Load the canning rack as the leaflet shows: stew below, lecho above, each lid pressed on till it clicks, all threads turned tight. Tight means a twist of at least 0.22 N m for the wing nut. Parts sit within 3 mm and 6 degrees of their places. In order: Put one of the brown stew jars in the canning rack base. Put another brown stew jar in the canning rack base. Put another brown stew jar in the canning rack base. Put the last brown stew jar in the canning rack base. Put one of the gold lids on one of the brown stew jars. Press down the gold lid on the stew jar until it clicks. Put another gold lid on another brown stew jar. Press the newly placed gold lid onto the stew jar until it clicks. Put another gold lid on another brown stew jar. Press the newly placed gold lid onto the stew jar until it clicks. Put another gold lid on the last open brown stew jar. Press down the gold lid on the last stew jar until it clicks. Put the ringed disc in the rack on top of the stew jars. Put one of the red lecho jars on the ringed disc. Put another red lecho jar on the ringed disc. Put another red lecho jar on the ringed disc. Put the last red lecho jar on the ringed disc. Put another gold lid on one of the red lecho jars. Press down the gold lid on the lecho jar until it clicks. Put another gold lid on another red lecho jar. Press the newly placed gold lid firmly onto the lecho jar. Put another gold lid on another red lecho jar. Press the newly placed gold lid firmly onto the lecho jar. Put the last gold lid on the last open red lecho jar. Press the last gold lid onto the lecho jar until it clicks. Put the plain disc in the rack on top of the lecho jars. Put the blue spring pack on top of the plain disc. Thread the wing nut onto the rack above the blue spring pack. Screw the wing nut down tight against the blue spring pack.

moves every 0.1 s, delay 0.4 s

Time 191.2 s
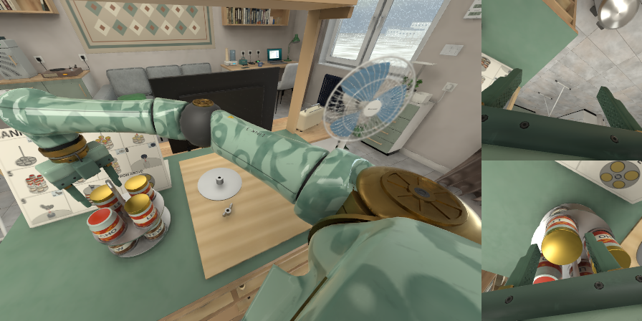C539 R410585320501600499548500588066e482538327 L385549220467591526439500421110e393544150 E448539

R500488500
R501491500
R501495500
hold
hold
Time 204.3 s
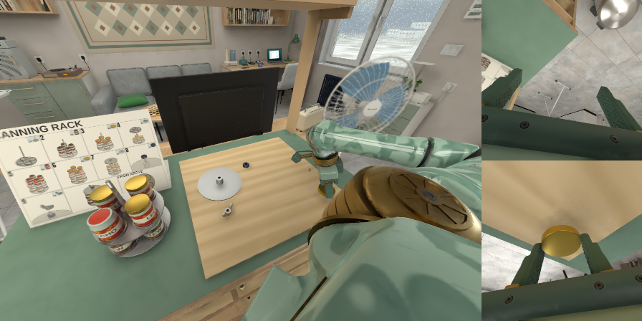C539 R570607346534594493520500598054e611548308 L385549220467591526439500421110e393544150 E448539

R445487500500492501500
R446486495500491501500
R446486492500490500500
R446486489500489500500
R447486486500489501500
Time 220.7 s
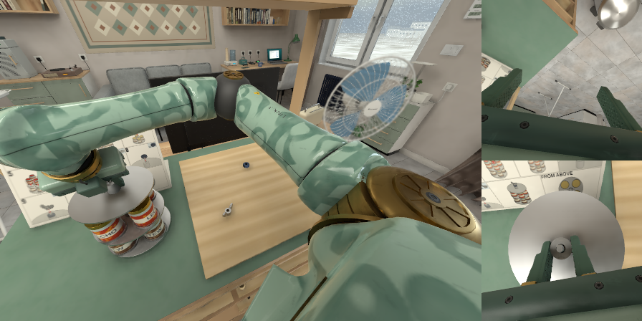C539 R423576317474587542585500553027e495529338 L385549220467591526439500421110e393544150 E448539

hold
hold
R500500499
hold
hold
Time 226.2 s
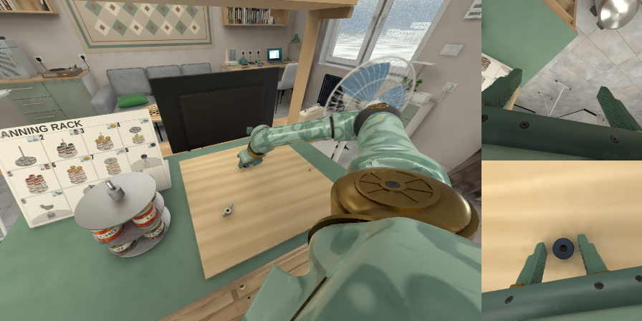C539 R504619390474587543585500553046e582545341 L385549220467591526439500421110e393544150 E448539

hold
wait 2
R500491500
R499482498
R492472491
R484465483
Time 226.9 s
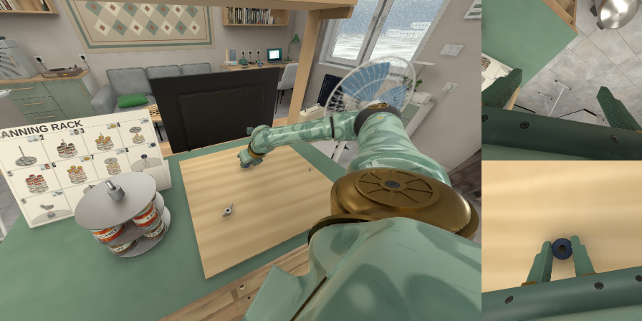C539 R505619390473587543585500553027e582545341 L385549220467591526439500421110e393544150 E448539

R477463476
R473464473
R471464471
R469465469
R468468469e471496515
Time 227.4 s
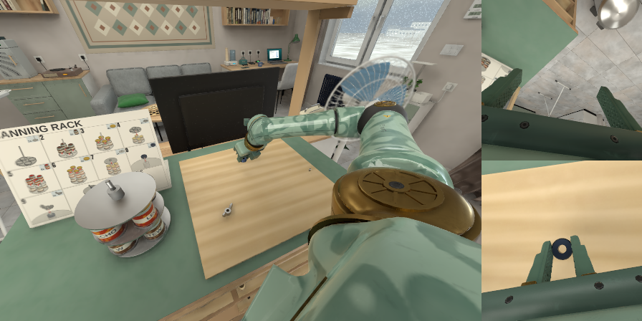C539 R499604384473586543585500553027e582543341 L385549220467591526439500421110e393544150 E448539

R466470469
R464471470
R463473469
R463475469
R462476469
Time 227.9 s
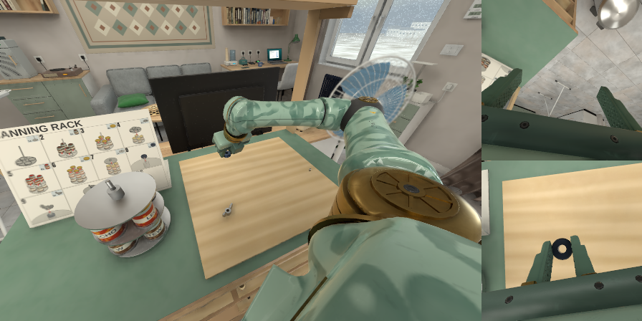C539 R483586368474587543585500553027e570542347 L385549220467591525439500421110e393543150 E448539

R461477468
R461478468e449478500
R461480468
R460481467
R460484466
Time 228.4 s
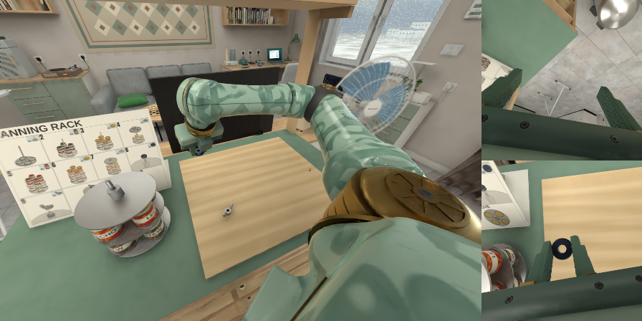C539 R462573351474587542585500553027e544536353 L385549220467591525439500421110e393543150 E448539

R461487466500500501500
R461491465
R460493465
R462495467
R467497472
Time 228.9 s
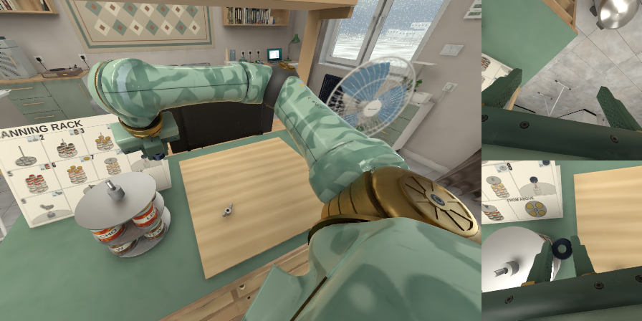C539 R441564334474587543585499552027e517524348 L385549220467591525439500421110e393544150 E448539

R480504482
R491509492
R498508498
hold
hold
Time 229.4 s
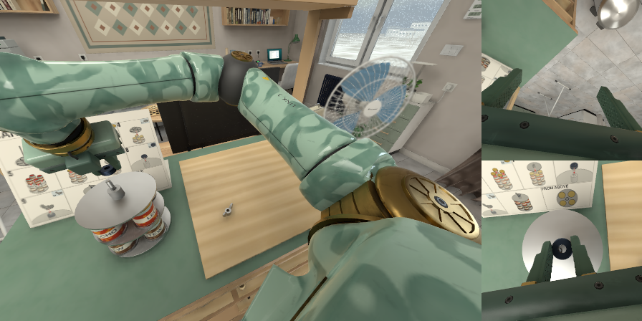C539 R423563318474587543585499552027e497520336 L385549220467591526439500421110e393544150 E448539

hold
hold
hold
R501499501
hold
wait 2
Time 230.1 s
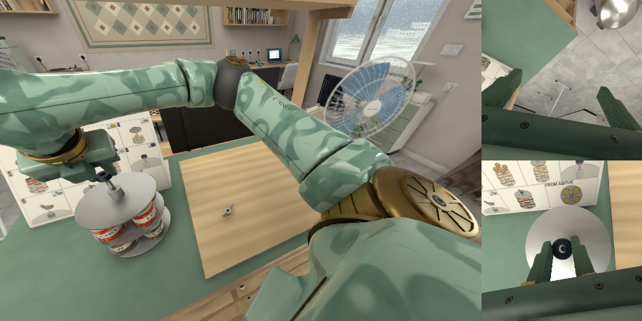C539 R423565317474587543585500553027e496522336 L385549220467591526439500421110e393544150 E448539

R501503499
R501507498
R500510499
R500511499
R501511500
R501512500
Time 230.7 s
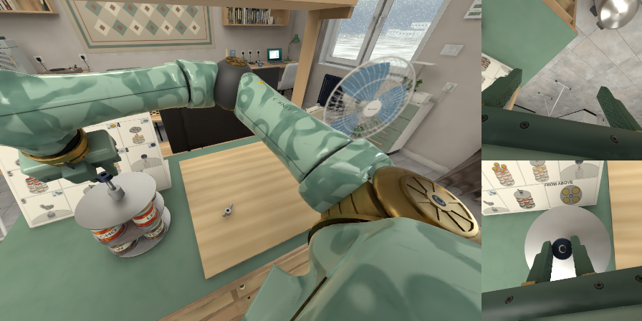C539 R423566317474587543585500553027e496523337 L385549220467591526439500421110e393544150 E448539

R501511500
R500509499
R500505499
hold
hold
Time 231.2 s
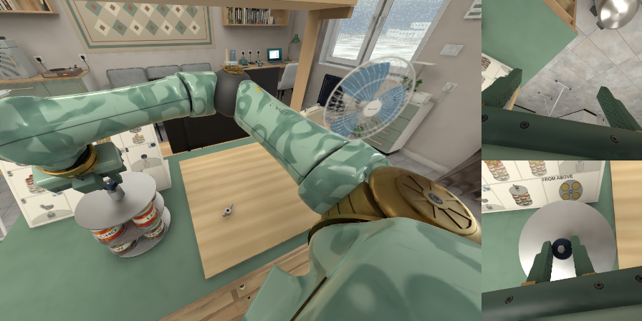C539 R423573317474587543585500553027e495526337 L385549220467591526439500421110e393544150 E448539

R501501500500500500515
hold
hold
hold
hold
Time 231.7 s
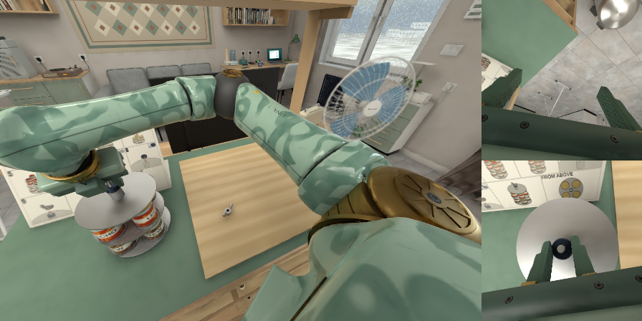C539 R423574317474586543585500553038e495527337 L385549220467591526439500421110e393544150 E448539

hold
R502491498
R505482496499498500528
R517479496497491498500
R532481497495483496500
R543489500493479494500
R549499503492479492500
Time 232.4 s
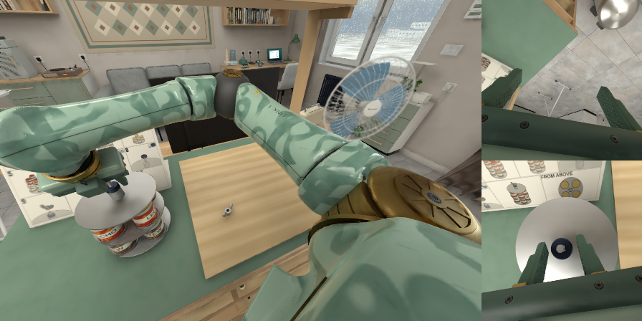C539 R423572317473586543585500553042e496525337 L385549220467591526439500421110e393544150 E448539

R549513506492484491500
R547525509493491491500
R544533510494498491500
R542537510494501492500
R541538511494501492500
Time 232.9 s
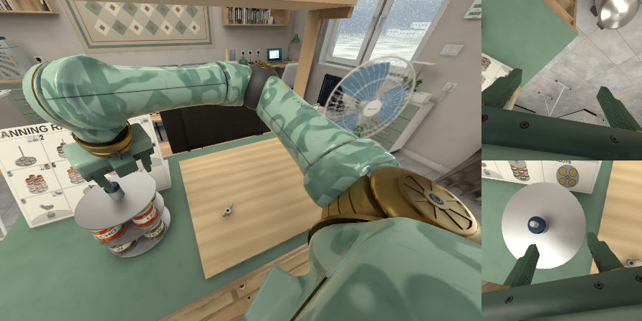C539 R442567317471593524564500577070e517528349 L385549220467591526438500421110e393544150 E448539

R540538511494500492500
R540537510494496490500
R540536510493492490500
R541536510494491491500
R539534509495494493500
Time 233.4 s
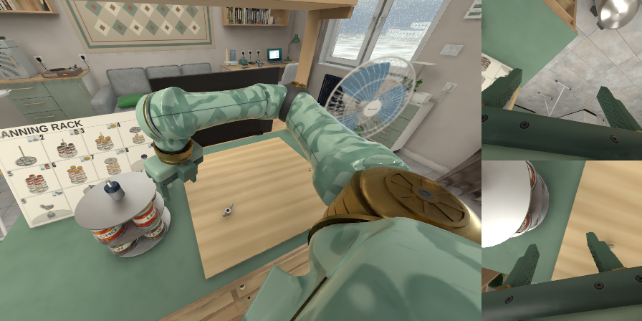C539 R467587323485598511561500579070e538540353 L385549220467591526438500421110e393544150 E448539

R530527507497497495500
R520518504499499497500
R510509502
hold
hold
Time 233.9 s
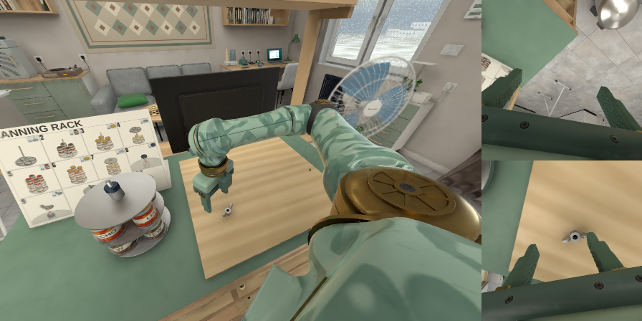C539 R486604328498600500552501586070e556548351 L385549220467591526438500421110e393544150 E448539

hold
hold
hold
R500499499
hold
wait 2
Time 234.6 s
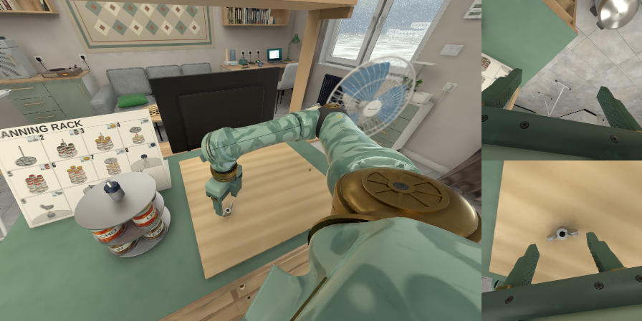C539 R489608329500600500551500586070e558549351 L385549220467591526439500421110e393544150 E448539

R500506500
R501512501
R501517501500499500500
R500519500
R500518500
R501514500
R501507500
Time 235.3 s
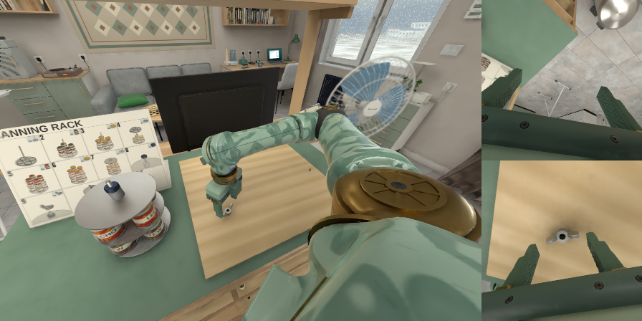C539 R489612329500600500551500586070e558551351 L385549220467591526439500421110e393544150 E448539

hold
hold
R500500500500500500470
hold
hold
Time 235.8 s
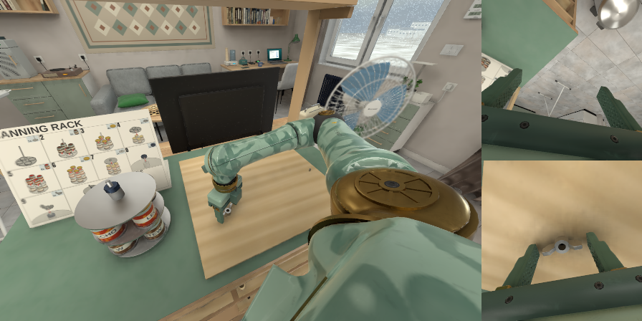C539 R489618329500600500551500586070e558553350 L385549220467591526439500421110e393544150 E448539

hold
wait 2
R500491499
R498481499
R490470498500497500500
R480463496500494500500
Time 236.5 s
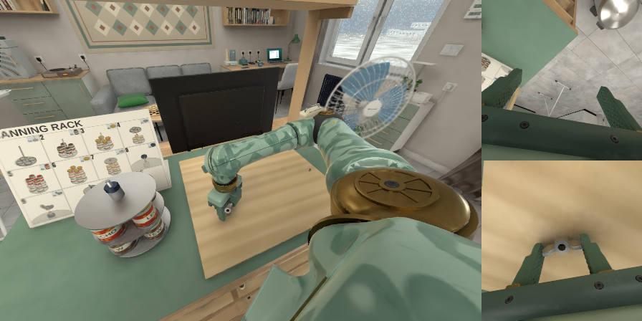C539 R489619329500600500551500586053e558553350 L385549220467591526439500421110e393544150 E448539

R471460493500491499500
R466459492500490499500
R464460493500490500500
R463461493500490500500
R462462492500490500500
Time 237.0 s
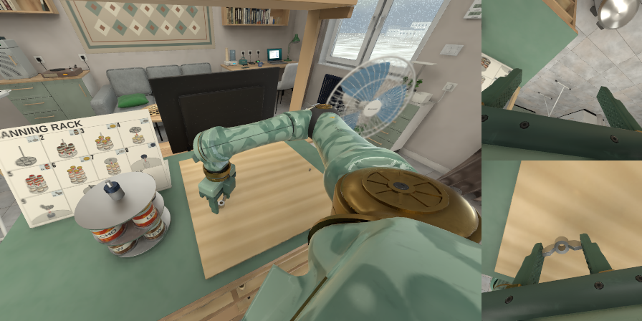C539 R481603327500600500543500590053e549548352 L385549220467591526439500421110e393544150 E448539

R460464492500491501500
R459466493500492501500
R458467494500492500500
R457468493500490500500
R456469492500486501500
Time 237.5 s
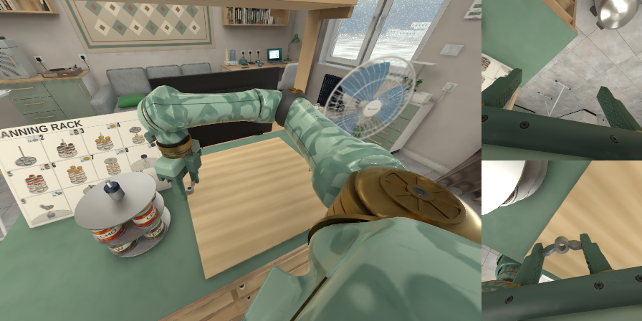C539 R461582323500600500526500597053e527538352 L385549220467591526439500421110e393544150 E448539

R457469491500480501500
R458470490500476501500
R461473491501475501500
R467479493501479501500
R479492496500487501500
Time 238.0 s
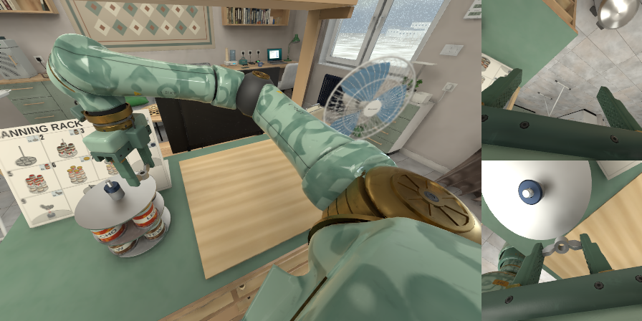C539 R438565319501600499502501600053e504528343 L385549220467591525439500421110e393544150 E448539

R491504499500495501500
R498507501
hold
hold
hold
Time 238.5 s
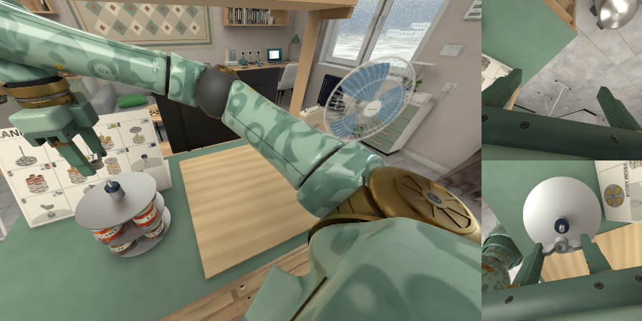C539 R423557316501600500472500596053e490526333 L385549220467591526439500421110e393544150 E448539

hold
R501500500
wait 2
R501507499
R501514499
R501517499500499500500
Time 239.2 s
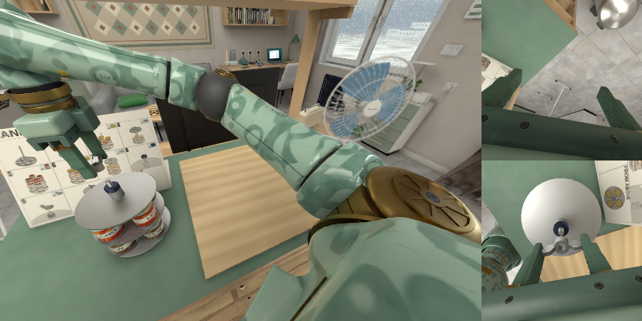C539 R423558316500600500472500596053e490526333 L385549220467591526439500421110e393544150 E448539

R500515499
R500513499
R501511500
R501509500
R501508500
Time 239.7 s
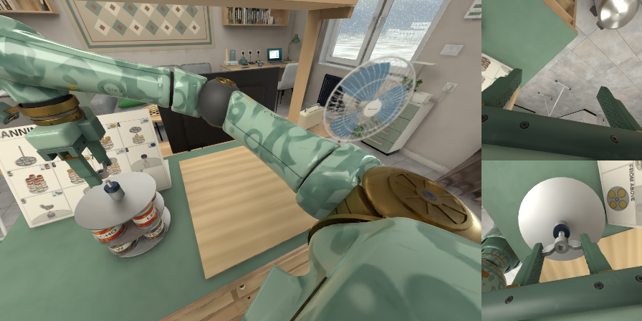C539 R423565316500600500471500596053e490531334 L385549220467591526439500421110e393544150 E448539

hold
hold
hold
R500500499500515500500
R500500499500532500500
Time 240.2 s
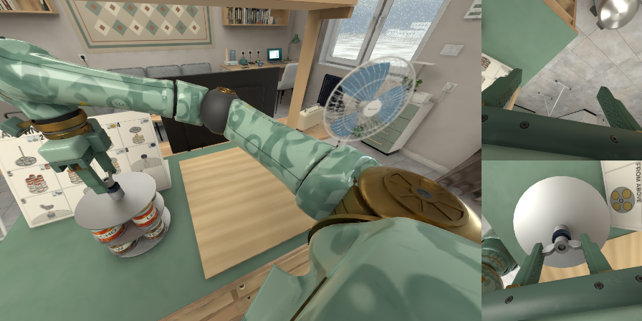C539 R423569316500600500471500596053e490535335 L385549220467591526439500421110e393544150 E448539

R501500499500545500500
R501500499500554500500
R501500499500558500500
R501500499500560500500
R500501499500560500500
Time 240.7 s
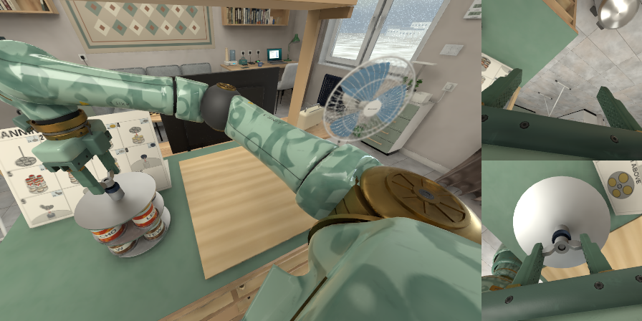C539 R423569316500600500512500599053e491531335 L385549220467591526439500421110e393544150 E448539

R500501499500559500500
R500501499500560500500
R500501499500560500500
R500501499500560500500e503479492
R500501499500559500500
